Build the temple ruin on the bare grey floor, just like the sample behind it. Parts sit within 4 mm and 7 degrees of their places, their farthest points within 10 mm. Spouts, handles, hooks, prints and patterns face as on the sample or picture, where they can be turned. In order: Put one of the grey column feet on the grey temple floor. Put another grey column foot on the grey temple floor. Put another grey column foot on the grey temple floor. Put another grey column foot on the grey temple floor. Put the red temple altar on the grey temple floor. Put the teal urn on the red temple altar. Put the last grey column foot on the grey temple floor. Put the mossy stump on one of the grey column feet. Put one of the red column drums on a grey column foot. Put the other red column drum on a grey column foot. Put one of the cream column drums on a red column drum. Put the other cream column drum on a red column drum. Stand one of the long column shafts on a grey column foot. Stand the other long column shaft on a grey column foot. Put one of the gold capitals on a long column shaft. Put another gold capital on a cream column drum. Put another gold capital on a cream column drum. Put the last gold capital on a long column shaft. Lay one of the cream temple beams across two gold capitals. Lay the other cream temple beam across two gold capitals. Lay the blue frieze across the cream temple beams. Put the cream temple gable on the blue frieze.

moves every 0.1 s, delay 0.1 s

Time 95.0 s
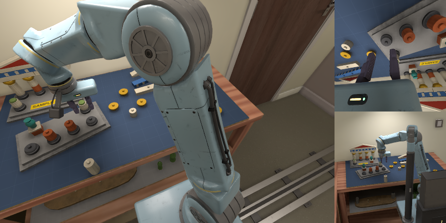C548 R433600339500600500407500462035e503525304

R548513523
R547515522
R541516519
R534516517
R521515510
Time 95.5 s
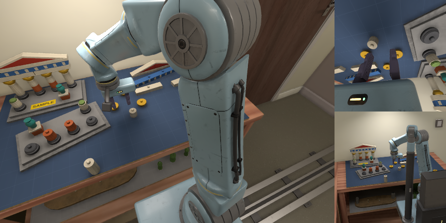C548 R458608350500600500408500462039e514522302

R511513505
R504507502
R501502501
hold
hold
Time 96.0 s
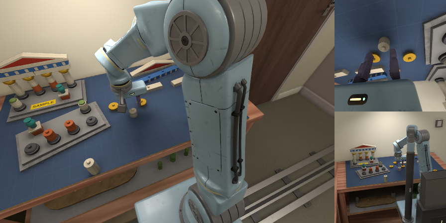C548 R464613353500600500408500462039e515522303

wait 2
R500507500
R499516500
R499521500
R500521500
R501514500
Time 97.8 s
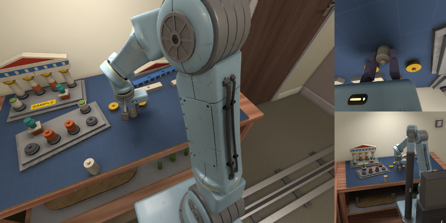C548 R464620353500600500407500462028e513523306

R473477486
R465477481
R460479479
R458481478
R458483478e485505504
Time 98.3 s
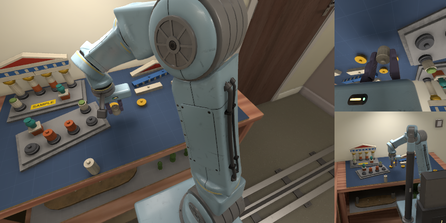C548 R449610346500600500407500462028e510523303

R458484478500500500500
R457484478
R457485477
R457486478
R457488478
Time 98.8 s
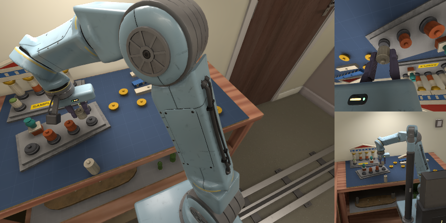C548 R424600332501600500407501462028e496528305

R457491478
R462498480
R469505483
R482510490
R493511497
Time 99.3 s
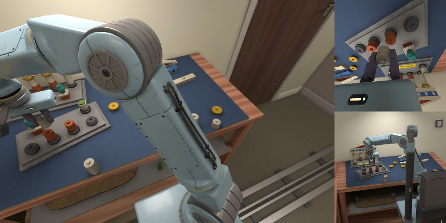C548 R405598322501600500407501462028e484534305

R499507500
hold
R500500500
hold
R500501500
R500504500
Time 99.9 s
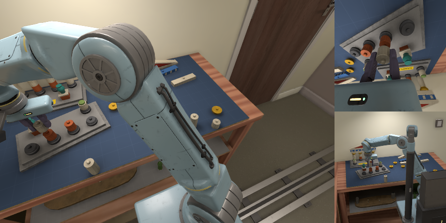C548 R403601322500600500407500462028e482535305

R500507500
R500508500
R500507501
R500507501
R500507500
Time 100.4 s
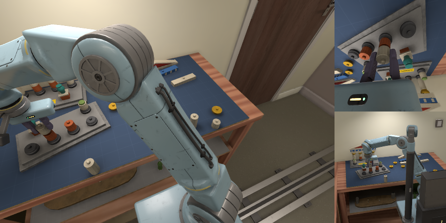C548 R403604322500600500407500462028e481536306

R500507500
R500508500
R500504500
R500499500
hold
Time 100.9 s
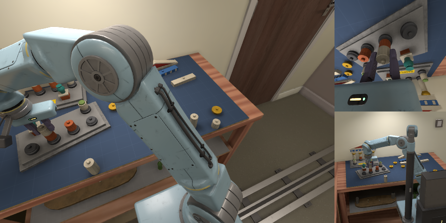C548 R403606322500600500407500462028e481536306

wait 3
R500498500
hold
hold
R499498500500500500510
R499499499500500500507
hold
R500501500
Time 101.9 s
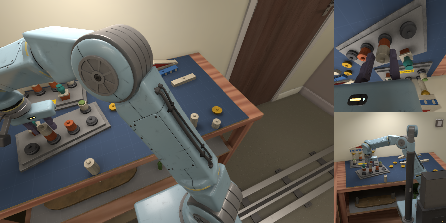C548 R403605321500600500407500462037e481536306

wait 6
R500501500
hold
hold
hold
R499496499
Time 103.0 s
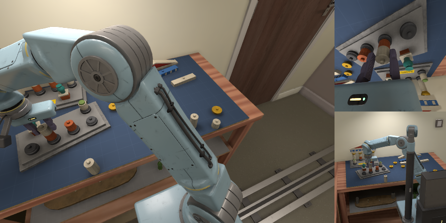C548 R403606321500600500407500462035e481536306

R499490499
R499479500
R503470501
R519475502
R536485504
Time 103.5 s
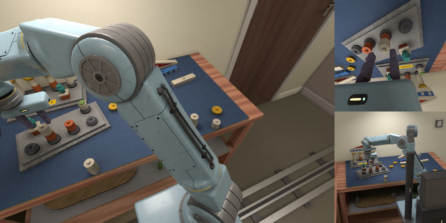C548 R404596321500600500407500462035e482535305

R547495507
R550501507500500500505
R551504506
R551504506
R551504507
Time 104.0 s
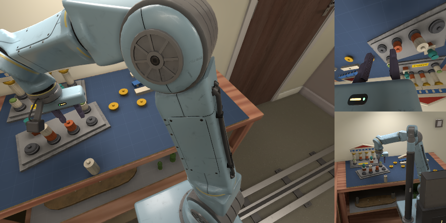C548 R430595325500600500407500462040e502524298

R551504507
R550504506
R550504506
R551504507
R551504507
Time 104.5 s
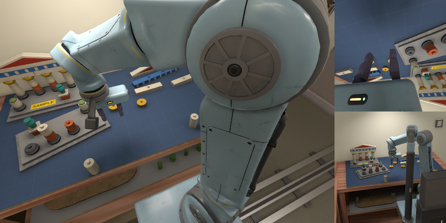C548 R458597328500600500407500462040e520518286

R551505507
R550504507
R551504507
R551504506
R550504506
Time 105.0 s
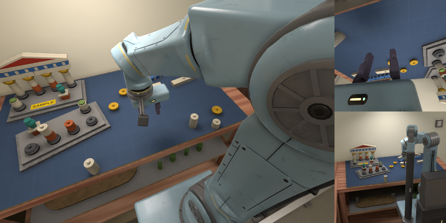C548 R486599332500600500408500462040e532517273

R551504507
R551504508
R551504507
R551505507
R550506507
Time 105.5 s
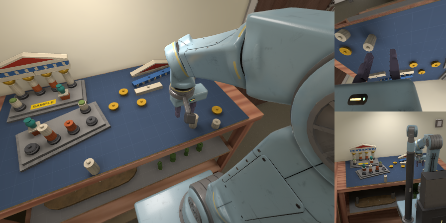C548 R514602335500600500408500462040e537518265

R550508507
R548510507
R542514507
R533517505
R520518503
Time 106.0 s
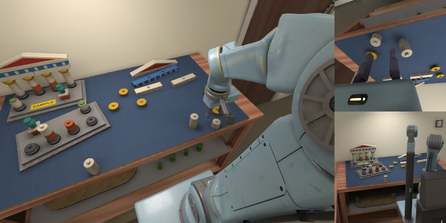C548 R539608339500600500408500462040e538518266

R508515502
R502509501
hold
hold
hold
hold
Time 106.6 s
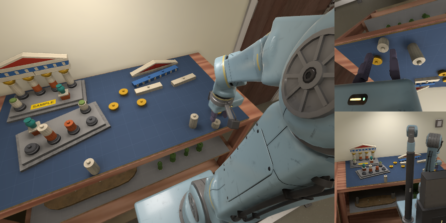C548 R543613339500600500408500462040e537517271

R500507501
R500515501
R501521500
R501521499
R500514500
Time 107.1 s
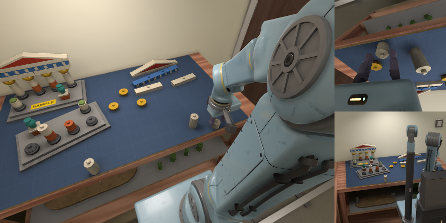C548 R543620339500600500408500462040e536517275

R500506501500500500475
R501501501
R502500501
hold
hold
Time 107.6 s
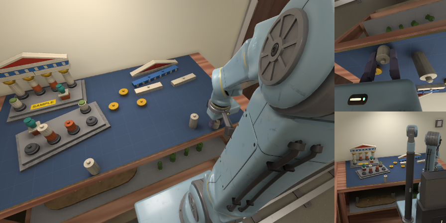C548 R543622340500600499408500462028e535517279

R500500500
hold
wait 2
R500492500
R499482500
R494470499
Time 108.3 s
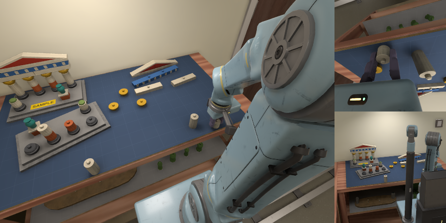C548 R543620340500600499408500462028e536517278

R486461499
R473461498
R462468498500500500500
R453478497
R449486496
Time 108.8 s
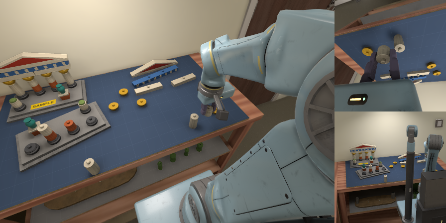C548 R530602339501600500407501462028e538518265

R449493496
R447496496
R446498497
R447499497
R446499496
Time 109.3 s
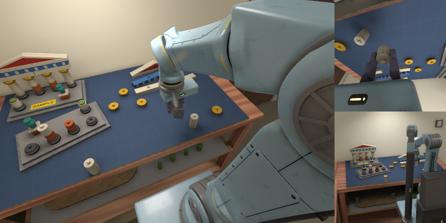C548 R501598337501600500407501462028e536517268

R447499496
R448499497
R447499497
R446499496
R446499496
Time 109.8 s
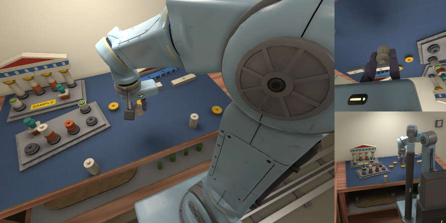C548 R472597335501600500407501462028e528517279

R448498497
R447498497
R447499497
R447499497
R448500496
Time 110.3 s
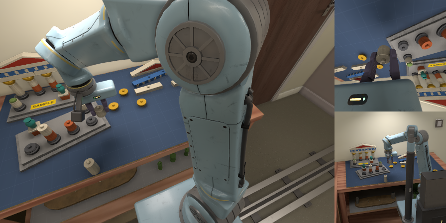C548 R440597333501600500407501462028e510522296

R448501496
R453504497
R459506498
R473509498
R487510499
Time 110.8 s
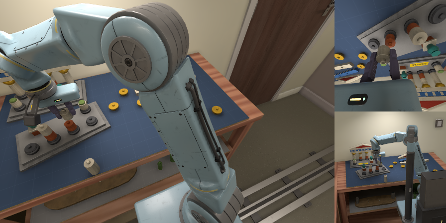C548 R418599331501600500407501462028e495529304

R496506500
hold
hold
hold
R500503500
R500507500
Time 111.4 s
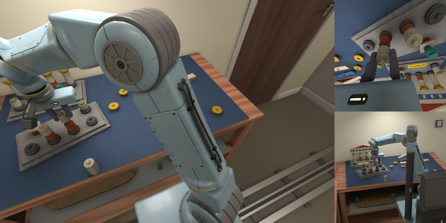C548 R416601331500600500407500462028e491530306

R500508500
R500508500
R500507500
R500507500
R500507500
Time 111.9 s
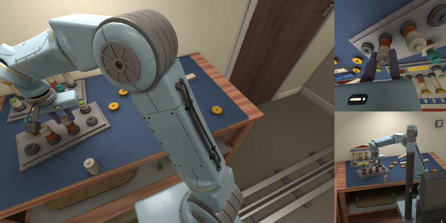C548 R416605331500600500407500462028e491531306

R500508500
R500503500
R500500500
R500499500
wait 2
R500499500500500500510
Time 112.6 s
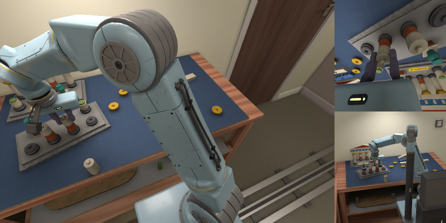C548 R416606331500600500407500462028e490531306

R499500500500500500507
hold
hold
hold
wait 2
R499496499
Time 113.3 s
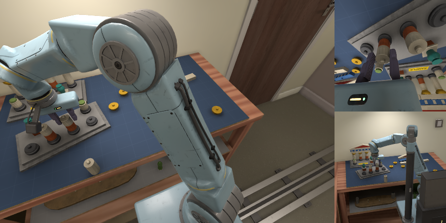C548 R416606331500600500407500462035e490531306

R499490499
R500479499
R503471496
R514478482
R525491468
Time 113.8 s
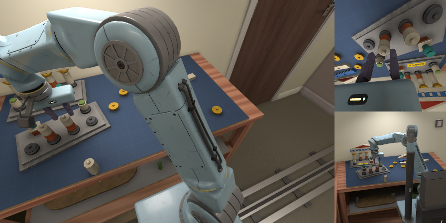C548 R417596329500600500407500462035e494528302

R531501460
R532508459500500499505
R532512459
R531512461
R527514466
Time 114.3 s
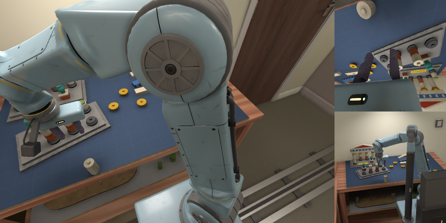C548 R431598310500600500407501462040e507521291

R522515473
R514514483
R506511492
R502508498
hold
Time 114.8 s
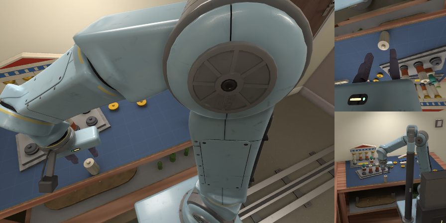C548 R441605298501600500407501462040e514519284

R500500500
hold
R500501500
R500508500
R499515500
R499519500
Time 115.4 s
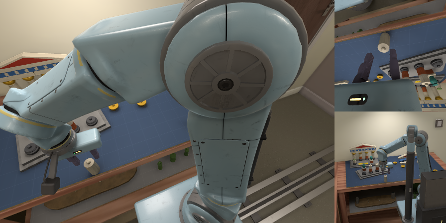C548 R441607298501600500407501462040e513519285

R500519500500500501500
R501518500
R500513500
R500508500
R500504501500500500475
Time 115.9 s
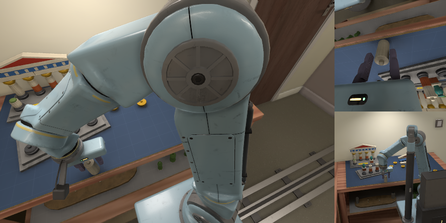C548 R441617297500600500407500462040e509520287

R502501501
hold
R501500500
hold
hold
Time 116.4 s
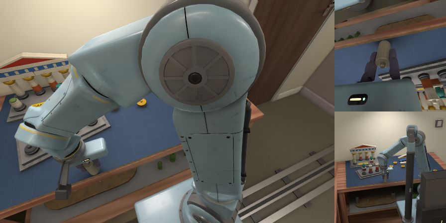C548 R442618298500600500407500462027e509520288

R500493500
R498486501
R489478503
R477473506
R467475509
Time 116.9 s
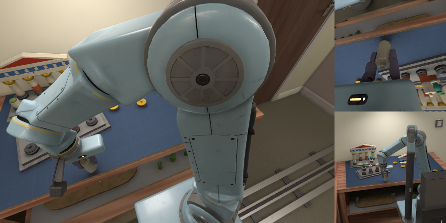C548 R440612298500600500407500462027e510520287

R460479511
R456483513
R454486513
R453489512
R454491512
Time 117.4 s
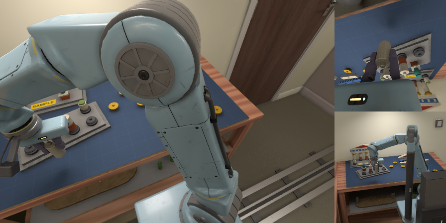C548 R418601304501600500407500462027e496525294

R453493513e461524517
R455497513
R461504511
R470510508
R482512505
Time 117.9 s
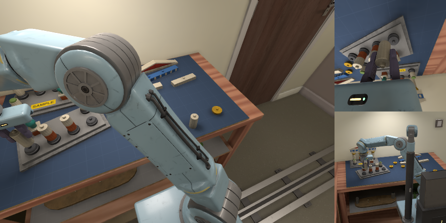C548 R393599311501600500407500462027e472541302

R493511502
R499506500
hold
hold
hold
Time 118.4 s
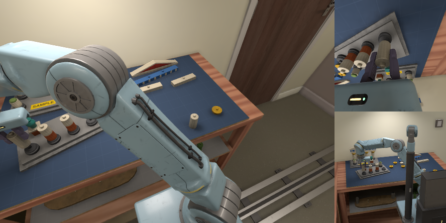C548 R390603312500600500407500462027e471542303

R501504501
R501507501
R501508500
R501508500
R500507500
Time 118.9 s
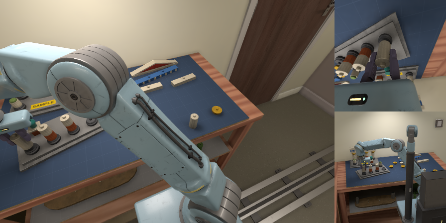C548 R390606312500600500407500462027e471542303

R500506500
R500508500
R500509500
R500504500
R500499500
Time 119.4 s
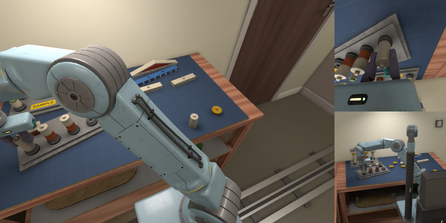C548 R390608312500600500407500462027e470543304

hold
hold
R499499500500500500510
R499500500500500500508
hold
hold
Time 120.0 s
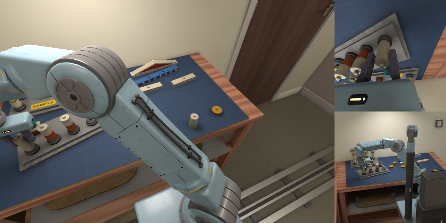C548 R390608312500600500407500462035e470543304

R500500500
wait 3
R499496500
R499490499
R499479499
R500468500
R504459501
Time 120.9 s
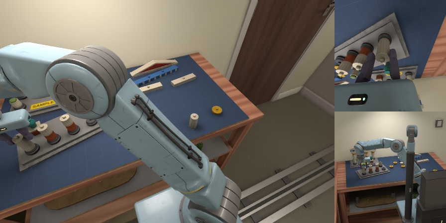C548 R390601312500600500407500462035e471542302

R510455502
R526468505
R541484509
R550496511
R550504511500500500505
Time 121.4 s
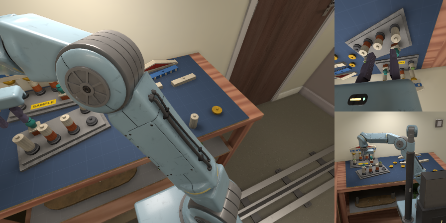C548 R400586315500600500407500462035e481534300

R550507510
R551507510
R551506511500500499500
R549506511
R550506511
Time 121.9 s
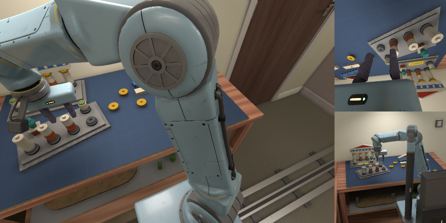C548 R428588320500600500407500462040e505523295

R551507511
R550507511
R550506511
R551506511
R550507510
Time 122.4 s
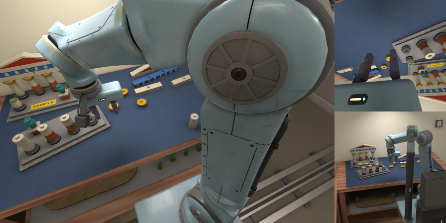C548 R455592326500600500407500462040e522518284

R549506510
R550506511
R551506511
R550507511
R549507511
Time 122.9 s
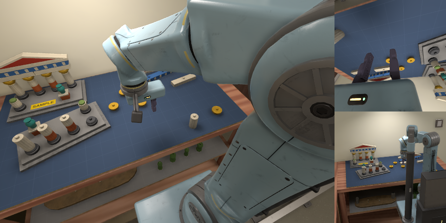C548 R486596332500600500407500462040e534517271

R549507511
R550508510
R548509510
R544511510
R536512508
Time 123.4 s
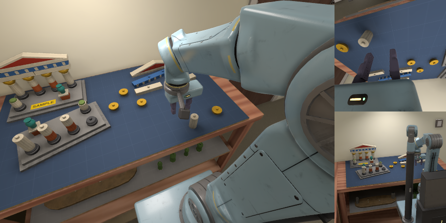C548 R510600337500600500407500462040e537518267

R524512505
R512511503
R503507501
hold
hold
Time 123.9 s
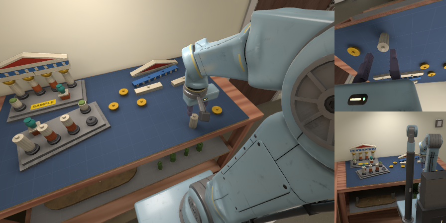C548 R522606340500600500407500462040e537517269

hold
hold
hold
R500507501
R500515501
R500520500
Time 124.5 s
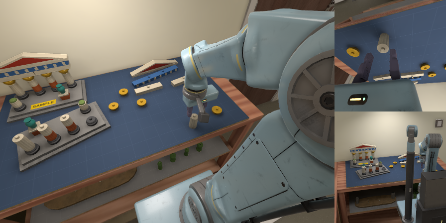C548 R521609340501600500407500462040e536517271

R501520499
R501518500
R500514500
R500508500
R500504500500500500475
